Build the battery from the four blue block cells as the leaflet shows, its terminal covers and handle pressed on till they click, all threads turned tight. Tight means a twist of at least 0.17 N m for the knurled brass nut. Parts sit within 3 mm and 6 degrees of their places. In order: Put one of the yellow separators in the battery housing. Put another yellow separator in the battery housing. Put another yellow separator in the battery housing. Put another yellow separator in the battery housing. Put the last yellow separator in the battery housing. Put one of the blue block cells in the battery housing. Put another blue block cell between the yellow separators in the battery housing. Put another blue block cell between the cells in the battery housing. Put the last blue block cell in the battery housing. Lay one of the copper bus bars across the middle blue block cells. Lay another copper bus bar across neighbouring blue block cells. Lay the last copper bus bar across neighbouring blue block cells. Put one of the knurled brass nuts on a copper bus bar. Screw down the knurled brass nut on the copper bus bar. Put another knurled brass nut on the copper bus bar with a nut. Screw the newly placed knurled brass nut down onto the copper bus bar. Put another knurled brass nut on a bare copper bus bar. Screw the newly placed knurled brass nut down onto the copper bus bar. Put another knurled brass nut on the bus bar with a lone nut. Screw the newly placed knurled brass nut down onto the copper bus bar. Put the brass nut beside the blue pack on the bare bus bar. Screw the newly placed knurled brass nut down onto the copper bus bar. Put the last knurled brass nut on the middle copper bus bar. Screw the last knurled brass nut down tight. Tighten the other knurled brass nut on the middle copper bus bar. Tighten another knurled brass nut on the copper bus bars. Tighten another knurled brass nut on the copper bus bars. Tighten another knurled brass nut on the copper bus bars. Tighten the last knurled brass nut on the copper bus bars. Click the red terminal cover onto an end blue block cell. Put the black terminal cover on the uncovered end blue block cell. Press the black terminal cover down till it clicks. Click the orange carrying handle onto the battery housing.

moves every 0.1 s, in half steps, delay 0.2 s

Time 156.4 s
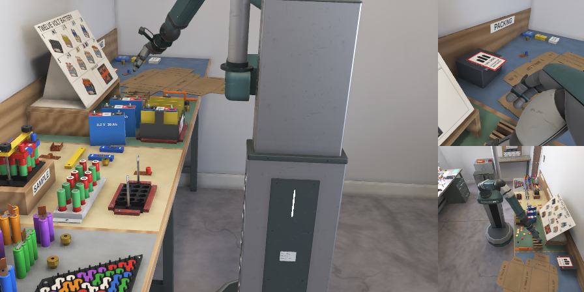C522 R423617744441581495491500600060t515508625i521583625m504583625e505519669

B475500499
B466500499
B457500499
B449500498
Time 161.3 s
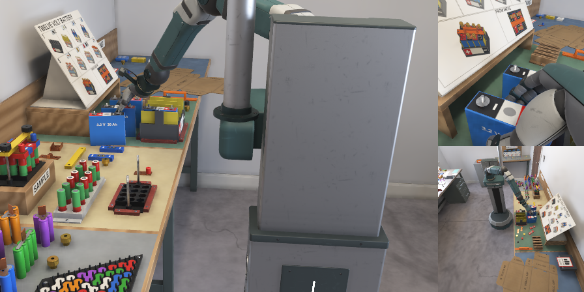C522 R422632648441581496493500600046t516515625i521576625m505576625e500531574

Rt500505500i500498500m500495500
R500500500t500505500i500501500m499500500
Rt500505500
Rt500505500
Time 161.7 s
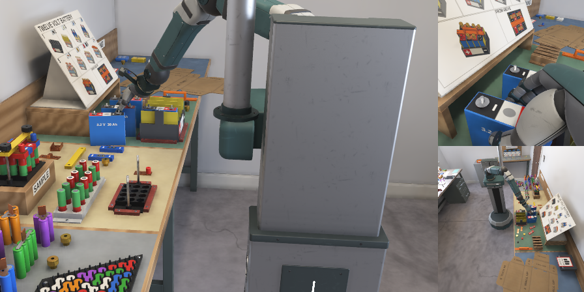C522 R422632648441581496494500600036t515520625i521571625m505571626e500531574

Rt500501500i500499500m500498500
Rt500506498i500495499m501496499
Rt501512497i500491498m501494498
Rt501516496i500489498m500493498
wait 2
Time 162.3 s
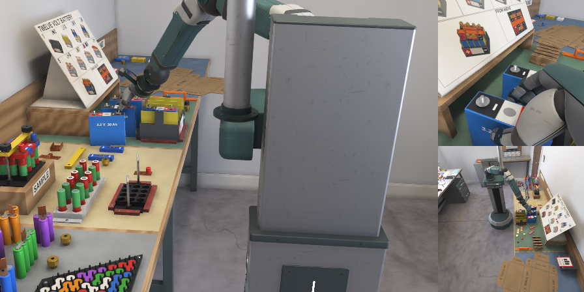C522 R422632648441581496493500600031t515525624i521571625m504571625e500531574

Ri499491498
Rt501516496
hold
R500498500500498497500
R500498500500494492500
R499498501502488483500
R496496502503480476500
R496496502506474470500
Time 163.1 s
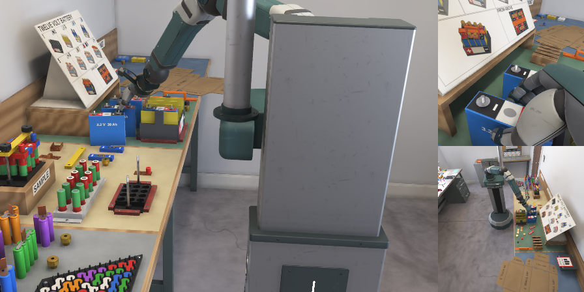C522 R422632648444583495492500600031t515524624i521570625m504571625e500531574

R494498500507468466500
R496498499509464467500
R496498499512462467500
R494498497512462470500
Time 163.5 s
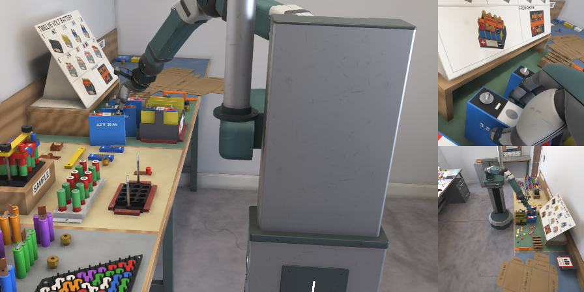C522 R422632648463592490474500597031t517524624i520570625m504570625e499532574

R496500496512464476500t496516496m501497499
R496500496512470481500
R497500497508482488500
hold
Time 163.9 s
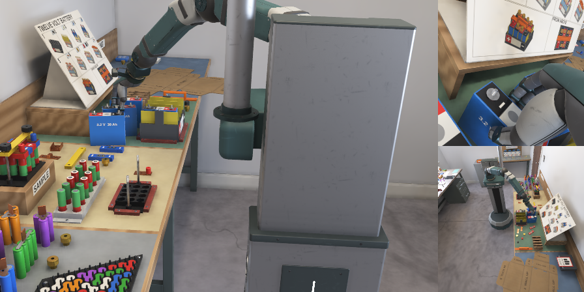C522 R422632648484598491452500588031t519524624i520571625m504569625e498535574

Rt494516496i501489498
hold
hold
hold
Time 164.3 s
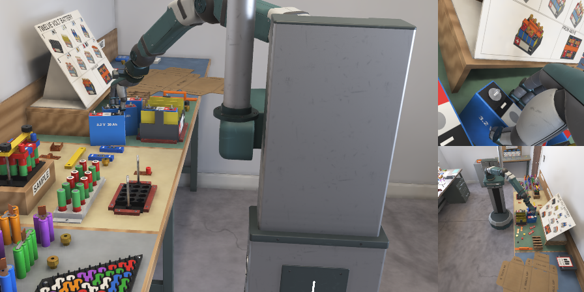C522 R422632648491599494443500582031t517524624i520572625m504569625e498536573

R498502496
hold
hold
hold
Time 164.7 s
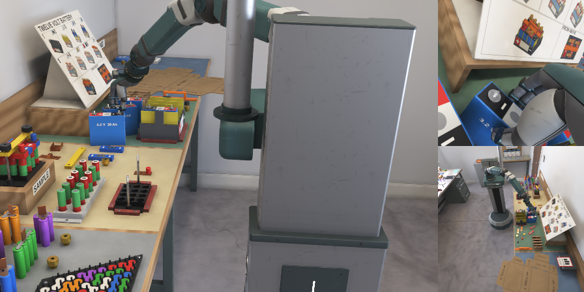C522 R422632648491599494443500582031t515525624i521572625m505570625e498536573

Rt499508498i500495499m500498499
Rt500499500i500499500m500499500
Rt500498500i500502500m500502500
Rt500496500i500504500m500504500
R499502499t500489500i500510500m500511500
R499500499t500487500i500513500m500512500
R500500500500500500500i500506500m500508500
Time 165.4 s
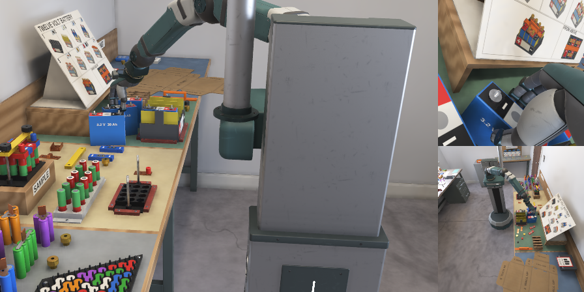C522 R422632648491599494443500582036t515522624i521575625m505573625e498536573

R500498500t501496500
hold
hold
R500500500
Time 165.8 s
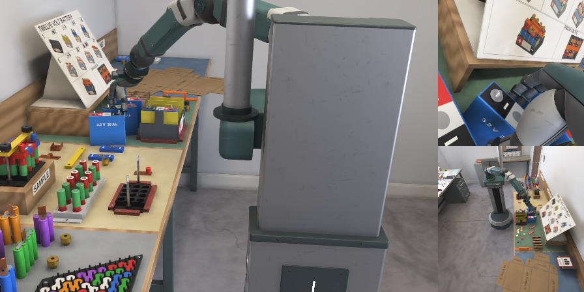C522 R422633647491599494443500582059t515510624i521584626m504584625e498536573

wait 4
R501498501
hold
hold
hold
R500480500t500499500i500501500
R501458499
R499436486499502501500
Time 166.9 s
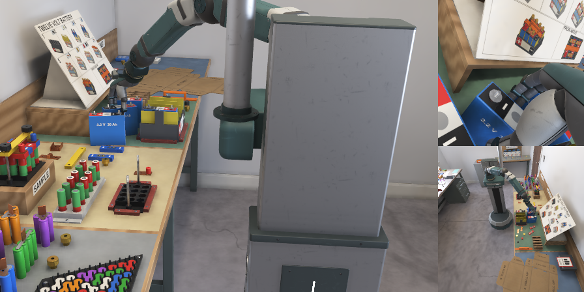C522 R422632648491599494443500582058t515510624i521584626m504584625e498536573

R497430468496504504500
R496446434493508510500
R498470402491512516500
R499490395489514517500
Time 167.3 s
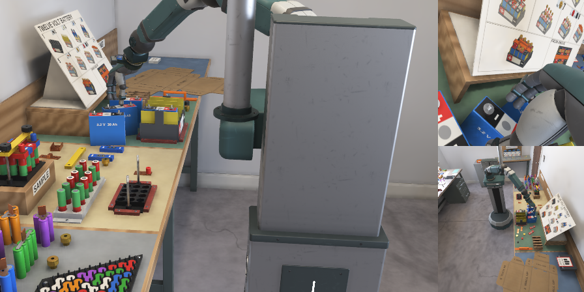C522 R421619643488599493445500583059t515510624i521584626m504584625e499526571

R499498404491512516500
R502502425491510513500
R501502443492506509500
R500502467
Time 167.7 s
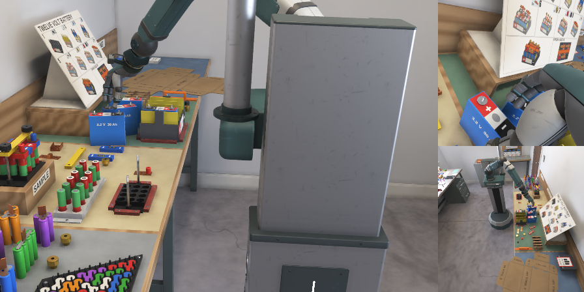C522 R421617623476596488452499588059t515510624i521584626m504584625e500511562

hold
hold
hold
B501500500
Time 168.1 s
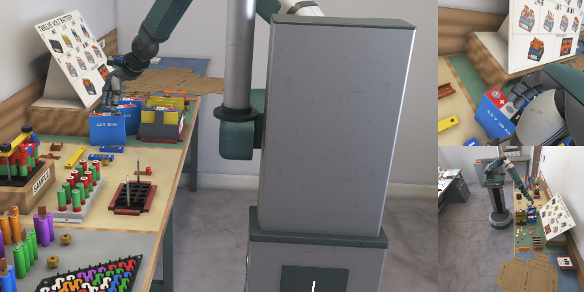C522 R421618617473595486454500589059t515510624i521584626m504584625e500507559

B509500500
B524500500
B540500500
B550500500
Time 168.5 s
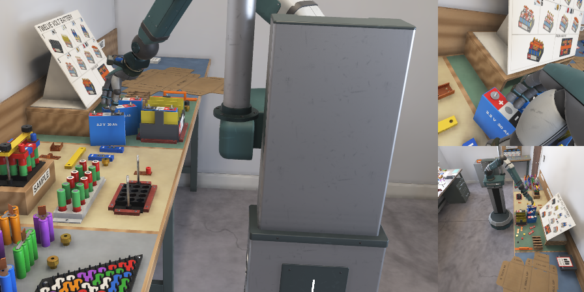C522 R421617617473595486454500589059t515510624i521584626m504584625e500507560

B554500500
B550500500
B539500500
B523500500
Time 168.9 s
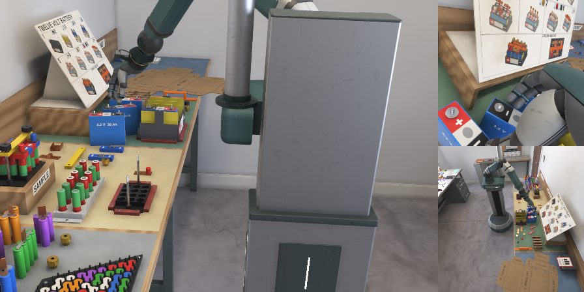C522 R422618637473595486454500589059t515510624i521584626m504584625e501507579

hold
hold
hold
hold
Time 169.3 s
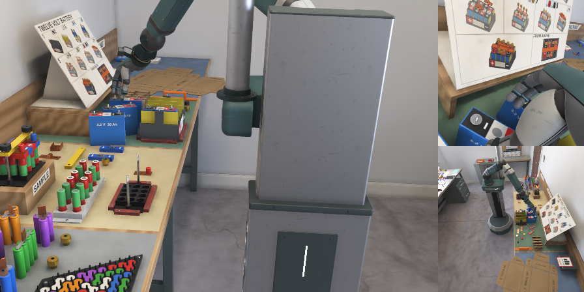C522 R423618648473595486454500589059t515510624i521584626m504584625e501507591

hold
hold
hold
R500522500
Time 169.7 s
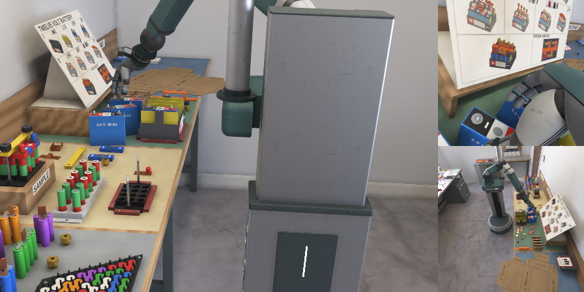C522 R423618648473595486454500589059t515510624i521584626m504584625e501507590

R500542500
R500534500
R500512500
hold
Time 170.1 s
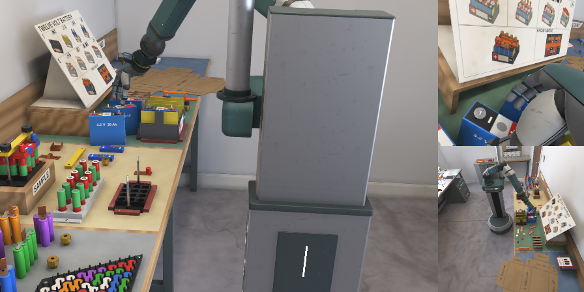C522 R423623648473595486454500589059t515510624i521584626m504584625e500510591

hold
R500512500
R500524500
R501530499
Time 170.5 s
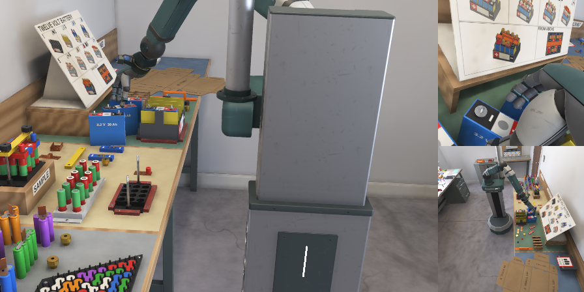C522 R423623648473595486454500589059t515510624i521584626m504584625e500511592

R501530499
R501528499
R500524500
R500514500
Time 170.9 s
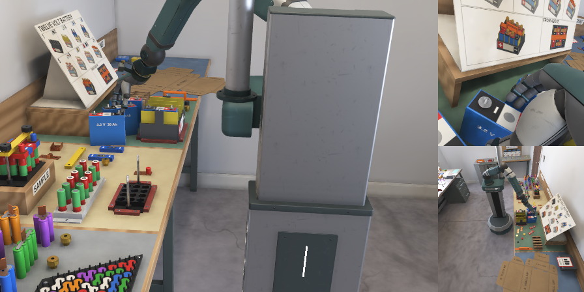C522 R423630648473595486454500589059t515510624i521584626m504584625e498515593

hold
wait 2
Rt500505500i500495500m500495500
hold
Rt500505500i500495500m500495500
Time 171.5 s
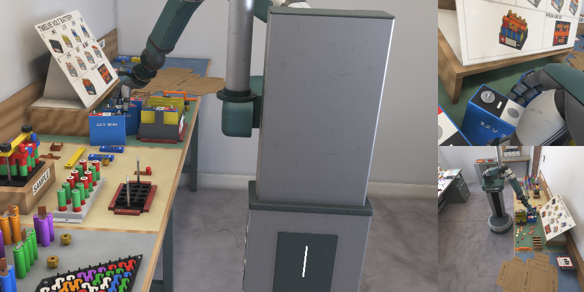C522 R423632648473595486454500589059t515510624i521584626m504584625e497517594

Rt500504500i500495500m500495500
Rt500504500i500495500m500495500
Rt500504500i500495500m500495500
Rt500504500i500494500m500495500
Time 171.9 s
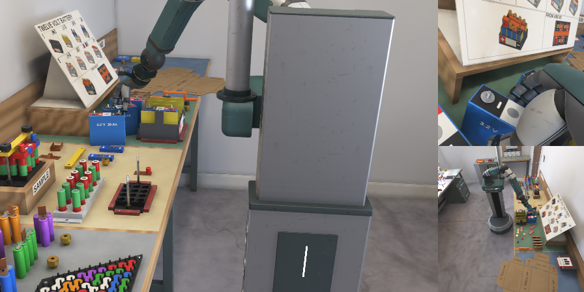C522 R423632648473595486454500589048t515515624i521578626m505578625e497517594

Rt500504500i500494500m500495500
Rt500504500i500499500m499500500
Rt500504500
Rt500505500
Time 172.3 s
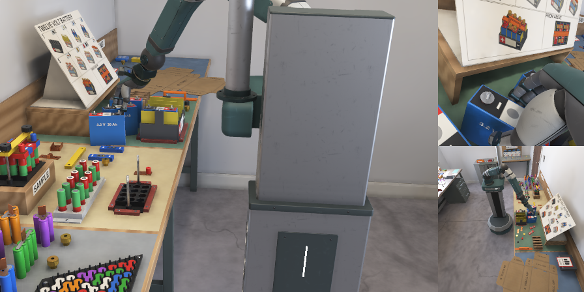C522 R423632648473595486454500589037t515520625i521572626m505572626e497517594

Rt500505500
Rt499505500
Rt500502499i500496499m501498499
Rt500507498i500492499m501495499
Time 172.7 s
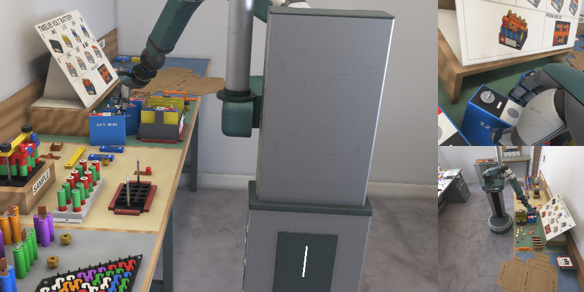C522 R423632648473595486454500589034t515525625i521574626m504574626e497517594

Rt501513496i500489497m500493498
Rt501515496i499488497
hold
Ri499489498
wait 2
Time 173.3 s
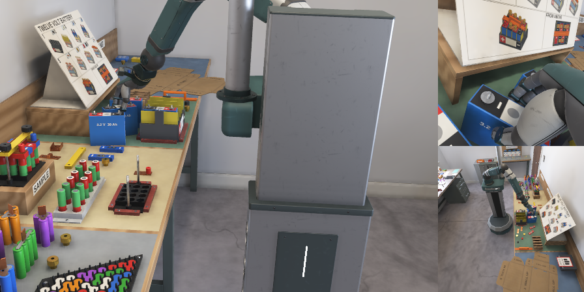C522 R423632648473595486454500589031t515526624i521572625m504572625e497517594

R497498500
R492498500
R486498501501498501500
R482498502
R480498501500498500500
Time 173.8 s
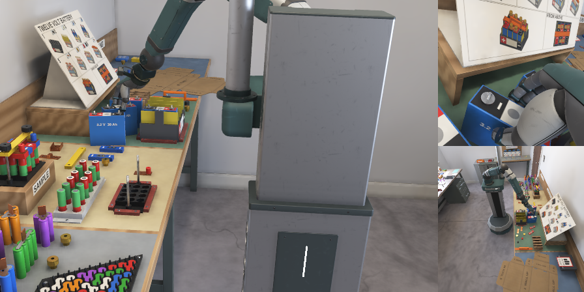C522 R422632648473595486454500589031t515525624i521571625m503572625e497517594

R480498501500498500500t503516496i500490498
R483498501
R483498501
hold
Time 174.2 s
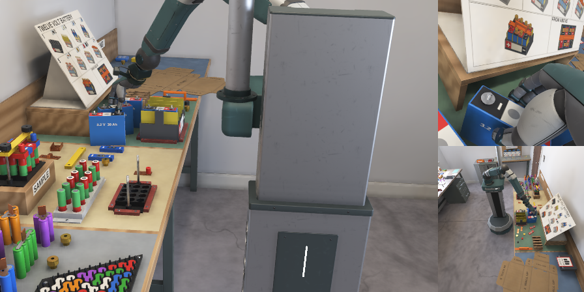C522 R418632648473595485453500588031t514525624i521571625m503572625e496519593

hold
hold
hold
Rt502512497i500493498m500497499
Rt501504500i500497500m500499500
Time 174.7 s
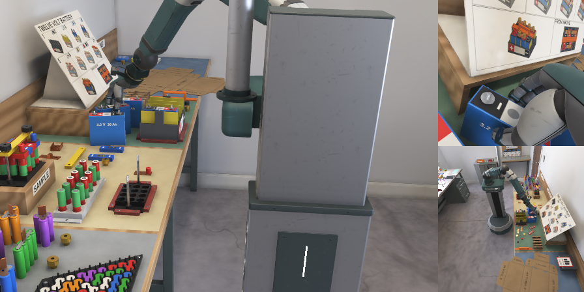C522 R417632648473595485452500588031t515525624i521571625m504572625e495520593

Rt500499500i500501500m500501500
Rt500497500i500503500m500503500
Rt500495500i500505500m500505500
Rt500486500i500512500m500511500
Rt500488500i500509500m500508500
hold
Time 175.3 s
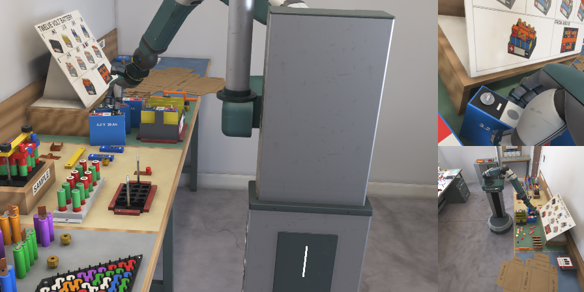C522 R416632648473595485452500588041t515521624i521576626m503576625e495520593

Rm501501500
hold
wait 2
R500478500t500495500i500506500m500506500
R498456496500498500500t500483500i500517500m500518500
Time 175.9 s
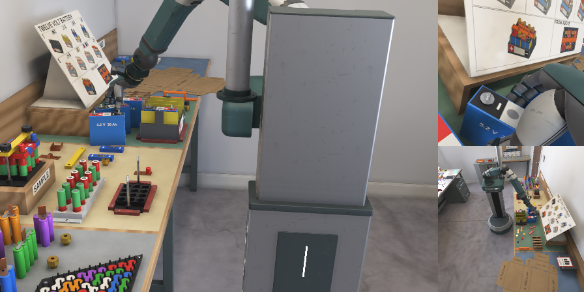C522 R416632648473595485452500588058t515510624i521583626m504583625e495520593

R491436478504492498500t501474496i500528495m500529496
R481430453507482496500t501474492i500525492m500526493
R470432423511470491500m500516494
R464446398515462490500
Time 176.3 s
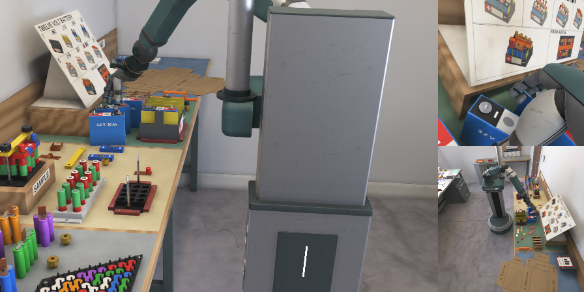C522 R416625646473595486450499587092t515494624i521601625m504601625e497515591

R463460381517456491500
R466472375518456489500
R470482371519454491500
R473492368519452491500
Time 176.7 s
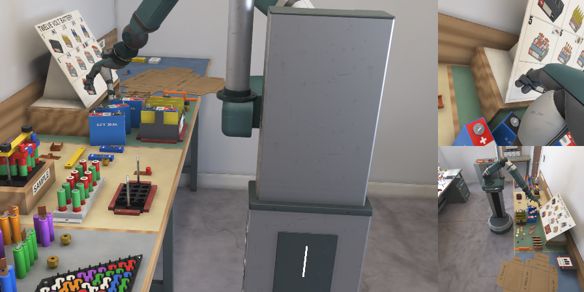C522 R410613628483598490430494571096t516478617i521616618m504616619e497504580

R480498366521452492500
R485500366520452494500
R492500364521452495500
R498500364521452495500
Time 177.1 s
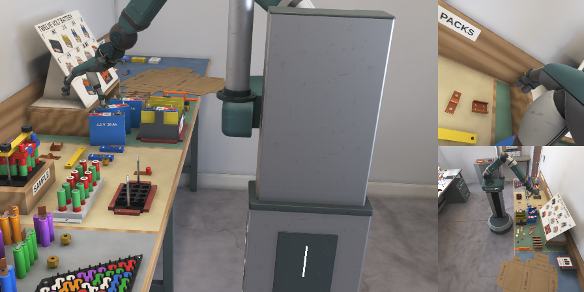C522 R405611601491600501410491542096t516478617i521616618m504617619e495499569

R504500364521450495500
R509502364523450496500
R516508365524450498500
R524512369524450498500
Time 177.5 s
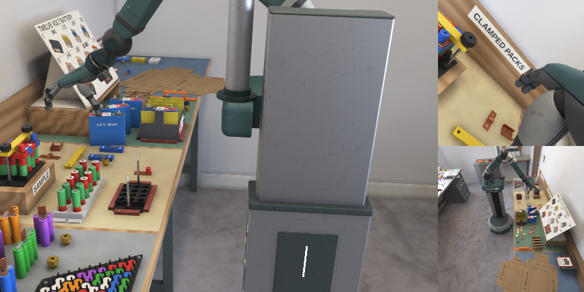C522 R404611574492599514401491506096t516478617i521616618m504617619e495495557

R527518380523454499500
R526520396518458501500
R523518417516468501500
R518512440510476501500
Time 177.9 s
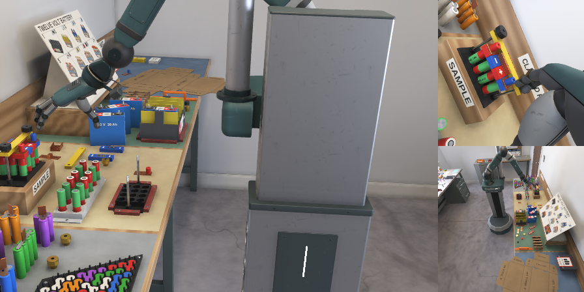C522 R409613549485595527405494469096t516478617i521616618m504617619e495493545

R512508467506488500500
R505502486
hold
hold
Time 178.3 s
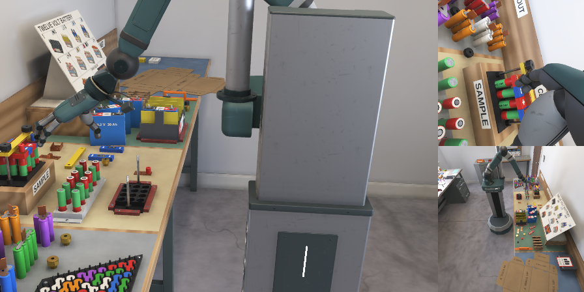C522 R412616537479592532413497452096t516478617i521616618m504617619e495493540

hold
R500500500500500500500
B502500500
R500500500 B508500500
B517500500
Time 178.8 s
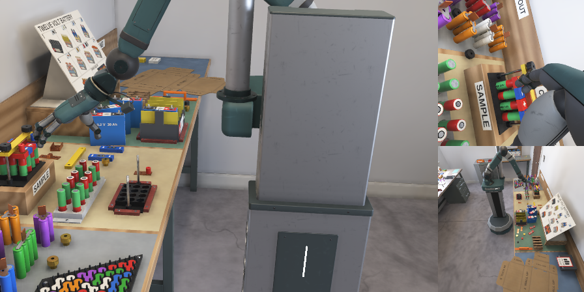C522 R412616536479593532413497451096t516478617i521616618m504617619e495493539

B527500500
B536500500
B545500501
B552500501
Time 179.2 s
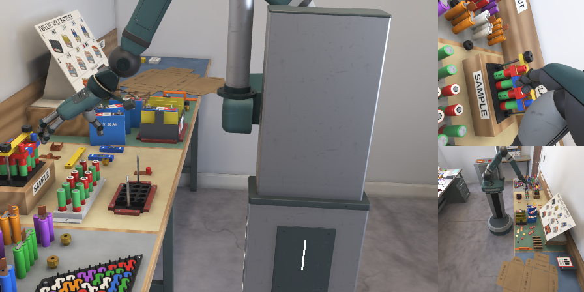C522 R413616544479593532413497451096t516478617i521616618m504617619e496493546

B558500501
B563500500
B567500501
B570500501
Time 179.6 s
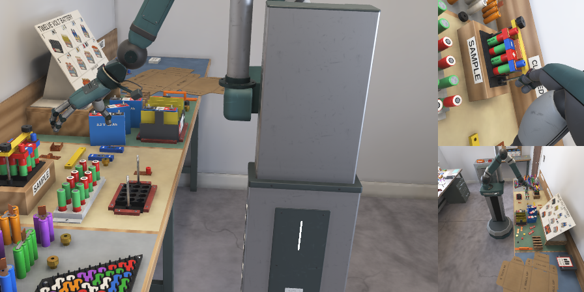C522 R414616566479593532413497451096t516478617i521616618m504617619e497493567

B572500501
B572500501
B571500501
B569500501
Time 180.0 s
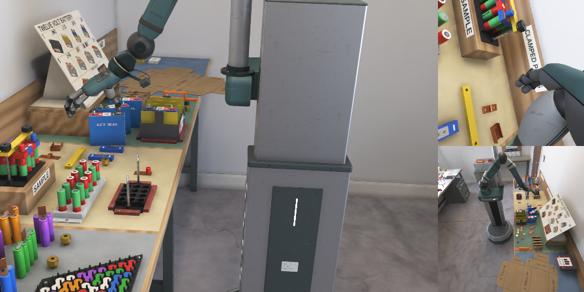C522 R416616596479593532413497451096t516478617i521616618m504617619e498493596

B566500500
B561500500
B556500500
B548500501
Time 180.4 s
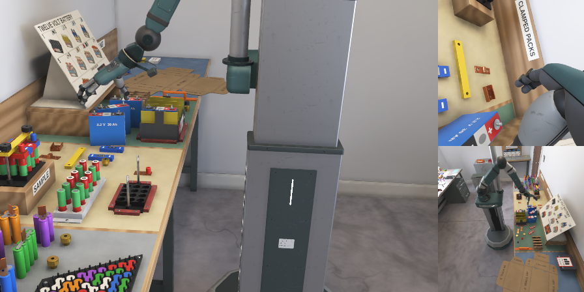C522 R417616624479593531413497451096t516478617i521616618m504617619e500493624

B541500501
B532500501
B523500500
B513500500
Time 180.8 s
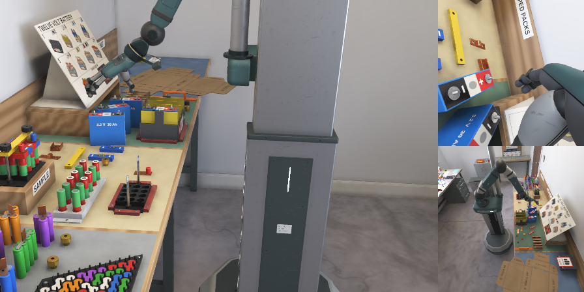C522 R418616643479593531413497451096t516478617i521616618m504617619e501493645

hold
hold
hold
hold
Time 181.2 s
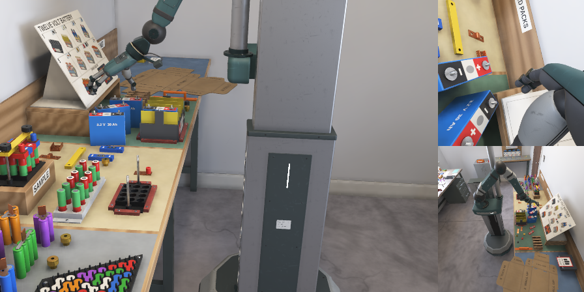C522 R418616648479593531413497451096t516478617i521616618m504617619e501493652

hold
hold
hold
R501514501
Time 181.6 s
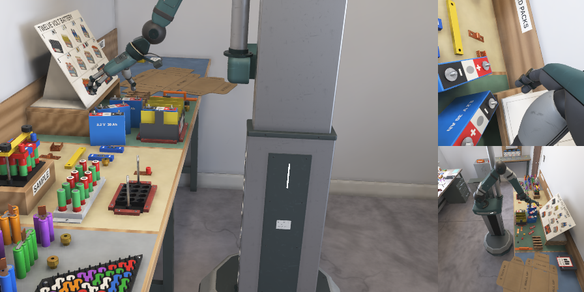C522 R418616648479593531413497451096t516478617i521616618m504617619e501493652

R502528504
R500538506501500501500
R500538506
R503526503
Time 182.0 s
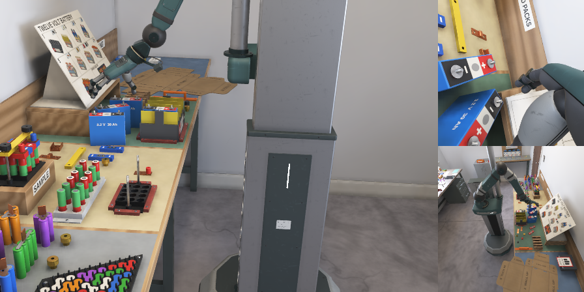C522 R418619648479592532413497451096t516478617i521616618m504617619e500495652

hold
hold
hold
R500512500
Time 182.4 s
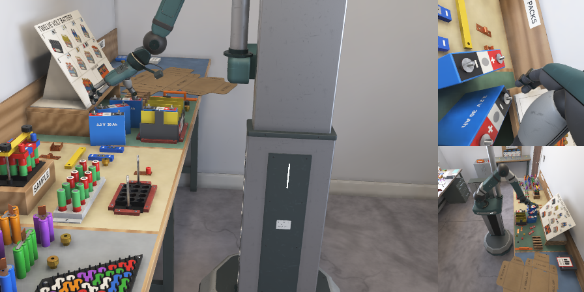C522 R419624649478592532413497451096t516478617i521616618m504617619e497498652

R500524500
R500532500
R500532500
R500530500
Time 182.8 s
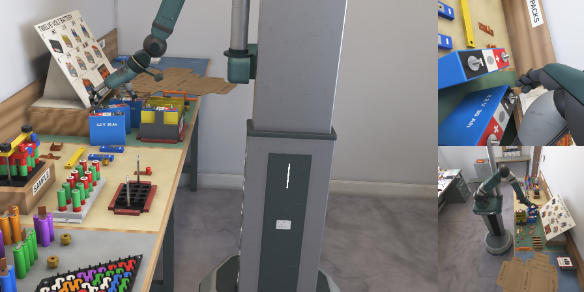C522 R418627649478592532413497451096t516478617i521616618m504617619e495500652

R501524499
R501516499
hold
hold
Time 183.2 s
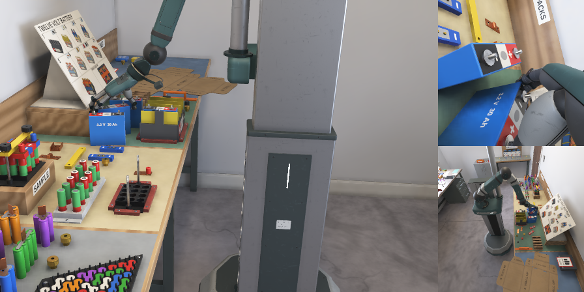C522 R418633649478592532413497451096t516478617i521617617m504617619e492504652

Ri501498501
Rt500504503m500495503
hold
Rm500495503
Rt500502501m500498501
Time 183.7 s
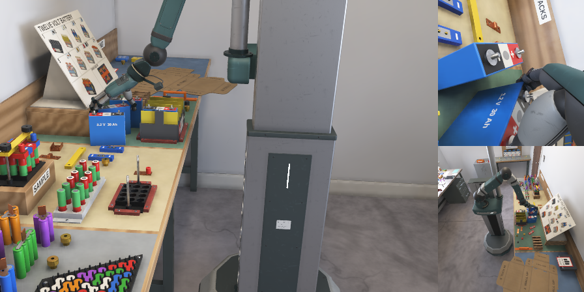C522 R418633649478592532413497451096t515479618i521618617m504614621e492505652

Rm500501500
Rt500506503
hold
Rt500504502
Rt501516504i500488505m500492502
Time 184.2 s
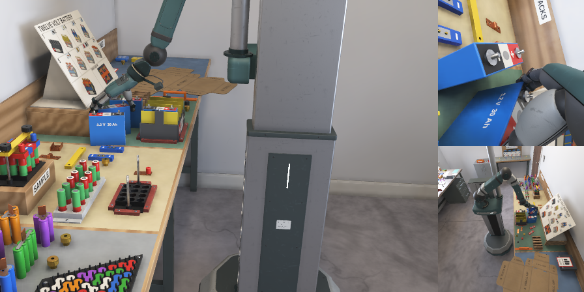C522 R419633649478592532413497451096t515483621i521618617m504614622e492505652

Rt501535504i500477507m500486502
Rt502549501i500468508m500481502
Ri500470507m500481502
Rt501541501i500471507m500480502
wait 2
R500484503
R500462503
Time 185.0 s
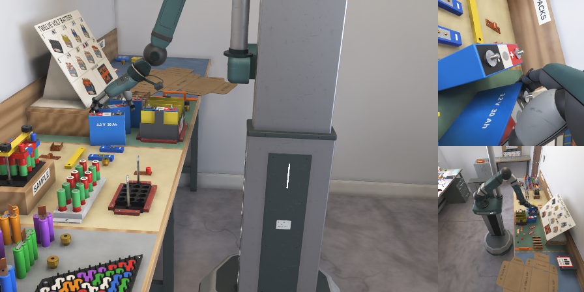C522 R419633648478592532413496451096t515492623i520612619m504611622e492505652

R497438503
R499422501
R501400499t499543500i499474505m500482501
R503388506
